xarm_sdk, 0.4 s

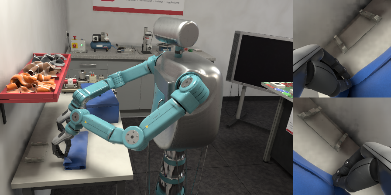R 585 -126 49, -10 0 -99, 99 -1 -10, 0, tips 14 40 124, 21 44 123, 5 49 125. L 579 75 48, -11 0 -99, -99 2 11, 0, tips 16 -40 123, 21 -54 125, 4 -52 124. Base. Camera 441 1133 768, -21 -91 -37, -98 20 6
right.set_servo_cartesian([585.4, -125.5, 48.8, -174.0, 0.1, 89.4])
right.set_gripper_position(0)
right.move_thumb(13.8, 40.4, 124.4)
right.move_index(21.4, 44.3, 123.4)
right.move_middle(4.6, 48.9, 125.3)
left.set_servo_cartesian([579.0, 74.8, 48.4, 173.7, 0.0, -90.9])
left.set_gripper_position(0)
left.move_thumb(15.5, -39.9, 123.4)
left.move_index(20.7, -54.0, 125.2)
left.move_middle(4.4, -52.0, 123.9)
base.move(0.0, 0.0, 0.0)

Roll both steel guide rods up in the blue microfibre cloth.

right.set_servo_cartesian([594.1, -125.6, 41.7, -174.1, 0.1, 89.4])
right.set_gripper_position(3)
right.move_thumb(17.3, 60.1, 116.3)
right.move_index(19.3, 34.8, 118.5)
right.move_middle(4.9, 42.6, 122.0)
left.set_servo_cartesian([587.7, 74.3, 41.7, 174.0, 0.0, -90.9])
left.move_thumb(17.2, -56.9, 116.4)
left.move_index(20.4, -42.6, 120.9)
left.move_middle(4.9, -48.9, 122.6)
base.move(0.1, 0.0, 0.0)
